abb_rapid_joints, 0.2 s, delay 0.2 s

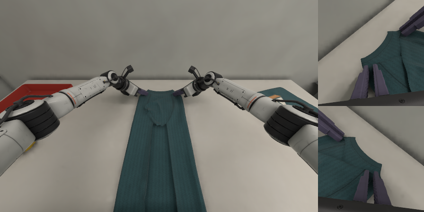R joints 69 19 -75 41 -83 41 -38, 744 -103 821, 51 50 -70, 71 -71 0, 12. L joints 72 16 -81 37 -76 39 -39, 749 87 821, 50 -51 -70, -71 -70 0, 13. Torso joints 334. Base. Head 0 45. Camera 150 0 1306, 71 0 -71, 0 -100 0
T_ROB_R: MoveAbsJ [69.3,18.5,-74.7,40.8,-83.1,40.7,-37.5], vmax, fine, tool0;
T_ROB_R: g_MoveTo 12.4;
T_ROB_L: MoveAbsJ [71.9,15.6,-81.0,36.9,-76.4,39.1,-39.3], vmax, fine, tool0;
T_ROB_L: g_MoveTo 12.7;
Set_torso [334.2];
Set_base [0.0,0.0,0.0];
Set_head [0.1,45.1];

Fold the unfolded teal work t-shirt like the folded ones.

T_ROB_R: MoveAbsJ [69.2,19.1,-75.5,42.5,-84.0,40.2,-35.5], vmax, fine, tool0;
T_ROB_R: g_MoveTo 2.1;
T_ROB_L: MoveAbsJ [71.9,15.9,-81.9,38.4,-77.2,38.8,-37.3], vmax, fine, tool0;
T_ROB_L: g_MoveTo 0.9;
Set_base [0.0,-0.1,0.0];
Set_head [0.0,45.0];
